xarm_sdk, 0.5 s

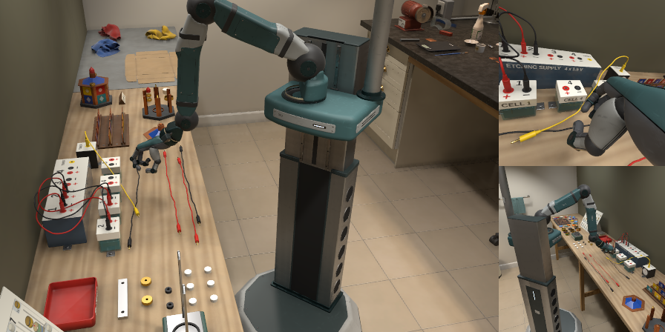R 381 -408 103, 41 3 -91, 11 -99 2, 10, tips 18 29 106, 18 65 108, 6 43 74. Base. Camera 1353 645 947, -72 -47 -50, -55 83 1
arm.set_servo_cartesian([381.0, -408.4, 102.6, 178.7, -24.4, 7.1])
arm.set_gripper_position(86)
arm.move_thumb(17.6, 29.3, 106.1)
arm.move_index(17.5, 64.8, 107.9)
arm.move_middle(6.0, 43.4, 74.0)
base.move(0.0, 0.0, 0.0)

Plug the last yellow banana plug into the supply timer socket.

arm.set_servo_cartesian([429.9, -384.6, 28.0, 179.9, -20.2, 16.0])
arm.move_thumb(17.8, 28.9, 106.4)
arm.move_index(17.5, 64.7, 107.7)
arm.move_middle(5.9, 43.7, 73.9)
base.move(0.1, 0.0, 0.0)
